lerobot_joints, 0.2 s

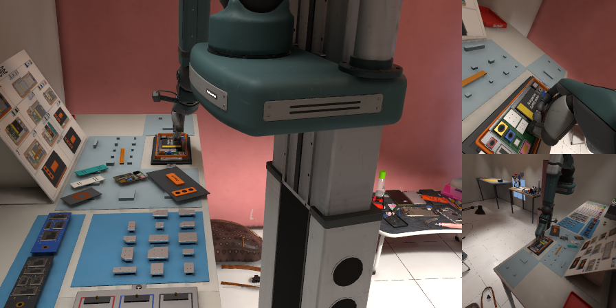R joints 91 66 108 -27 12, 72 -509 31, 12 4 -99, -18 -98 -6, 0, tips 18 35 106, 19 55 108, 7 44 65. Torso joints 803. Base. Camera 355 767 527, -31 -87 -38, -95 32 3
{"j1.pos": 91.0, "j2.pos": 65.6, "j3.pos": 107.5, "j4.pos": -27.0, "j5.pos": 11.8, "grip.pos": 0, "thumb_x.pos": 18.1, "thumb_y.pos": 34.5, "thumb_z.pos": 106.1, "index_x.pos": 18.6, "index_y.pos": 55.3, "index_z.pos": 108.3, "middle_x.pos": 6.7, "middle_y.pos": 43.8, "middle_z.pos": 64.6, "t1.pos": 802.9, "forward.pos": 0.0, "left.pos": 0.0, "turn_left.pos": 0.0}

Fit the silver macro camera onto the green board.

{"j1.pos": 90.0, "j2.pos": 65.1, "j3.pos": 113.6, "j4.pos": -32.2, "j5.pos": 13.1, "grip.pos": 0, "thumb_x.pos": 18.1, "thumb_y.pos": 37.4, "thumb_z.pos": 104.7, "index_x.pos": 19.7, "index_y.pos": 51.3, "index_z.pos": 105.9, "middle_x.pos": 6.7, "middle_y.pos": 43.8, "middle_z.pos": 65.3, "t1.pos": 802.8, "forward.pos": 0.1, "left.pos": 0.0, "turn_left.pos": 0.0}
